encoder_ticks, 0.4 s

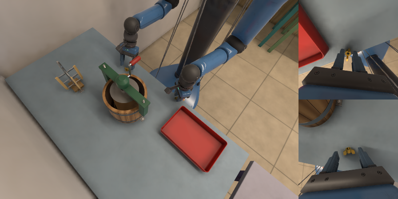R joints -3 -15 114 6 -78 163, 418 -176 41, 35 12 -93, 34 -94 0, 60. L joints -10 -11 111 0 -100 154, 363 169 28, 0 0 -100, -57 -82 0, 26. Torso joints 672. Base. Camera 748 263 739, -33 -25 -91, -68 73 5
2017,1876,3346,2119,1157,3897,60,1940,1923,3310,2045,911,3804,26,672,0,0,2048

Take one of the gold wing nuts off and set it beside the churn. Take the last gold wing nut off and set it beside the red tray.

2065,1775,3370,2205,1377,3816,60,1940,1923,3311,2045,911,3804,26,672,0,0,2048
